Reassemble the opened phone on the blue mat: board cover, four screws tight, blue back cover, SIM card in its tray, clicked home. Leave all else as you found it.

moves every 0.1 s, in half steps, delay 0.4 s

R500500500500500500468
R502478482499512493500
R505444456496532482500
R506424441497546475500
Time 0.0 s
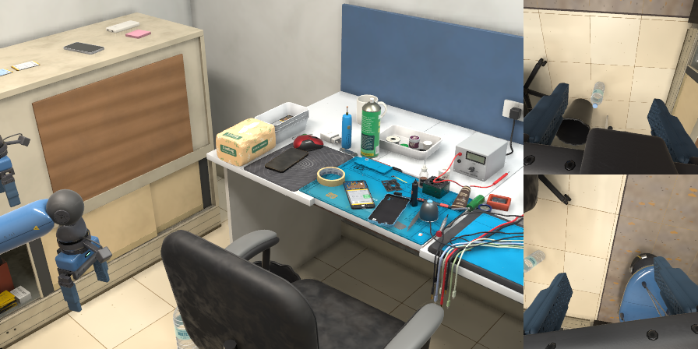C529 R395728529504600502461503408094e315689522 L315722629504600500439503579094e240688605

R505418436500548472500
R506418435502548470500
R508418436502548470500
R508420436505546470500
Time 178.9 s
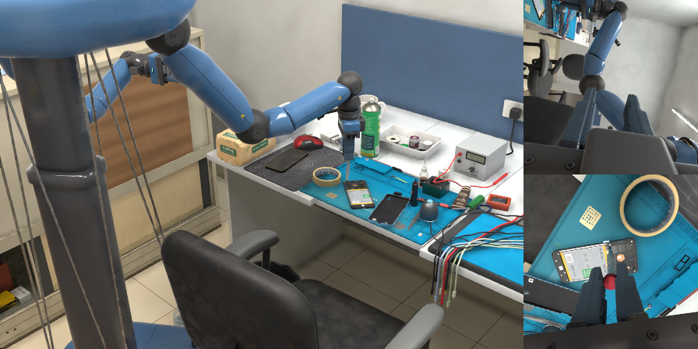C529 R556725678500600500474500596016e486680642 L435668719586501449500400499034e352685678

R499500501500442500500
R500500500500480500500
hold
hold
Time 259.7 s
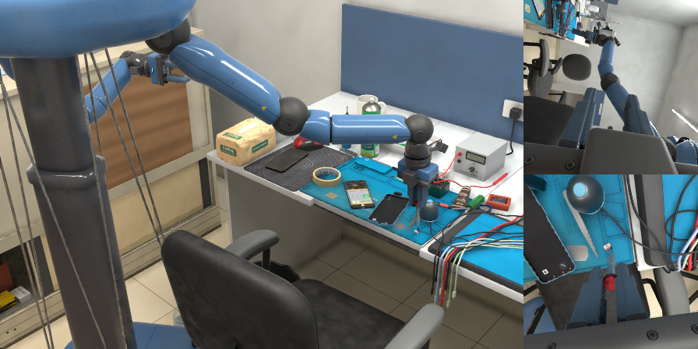C529 R596729613509599508571499429016e511662614 L435668719586501448500400499034e352685678

hold
R503498497
hold
hold
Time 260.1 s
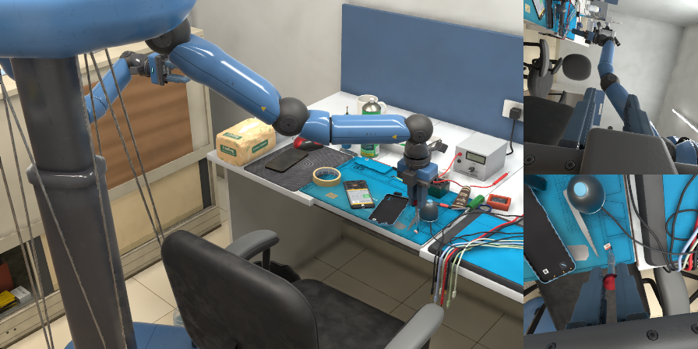C529 R596729613508599508571500430016e512661614 L435668719586501448500400499034e352685678

hold
hold
R499498499
hold
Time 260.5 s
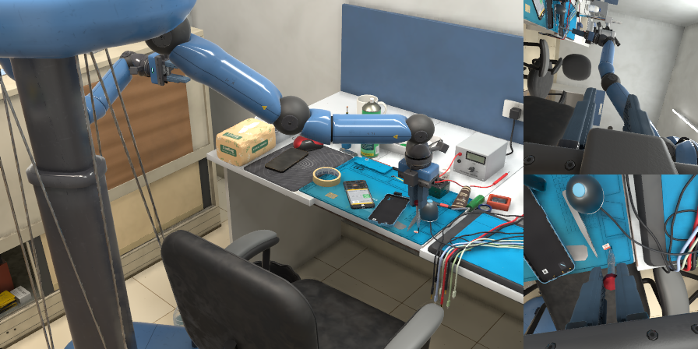C529 R596729613508599508571500430016e512660614 L435668719586501448500400499034e352685678

R499500499
R497500500
R496500501
R497498503
R499498501
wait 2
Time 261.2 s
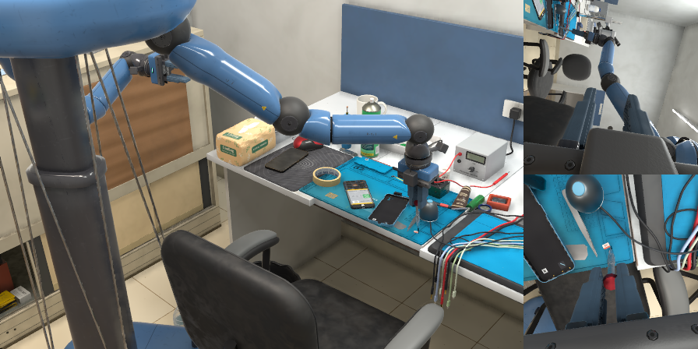C529 R596729613508599508571500430016e511661614 L435668719586501448500400499034e352685678

hold
R501488499
R504476496
R503462494
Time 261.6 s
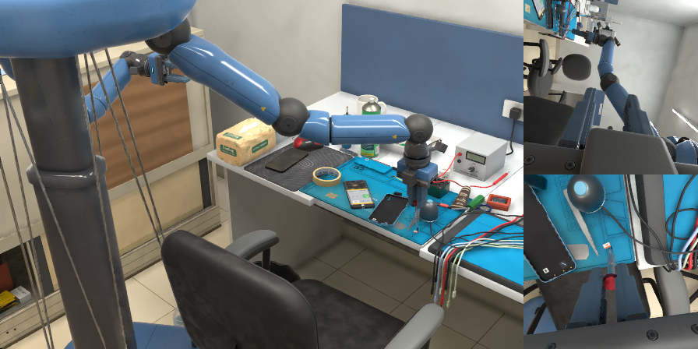C529 R595729613508599508571500430016e511662614 L435668719586501449500400499034e352685678

R497454500499498499500
R479466521490484493500
R457484542482470487500
R437500562472458483500
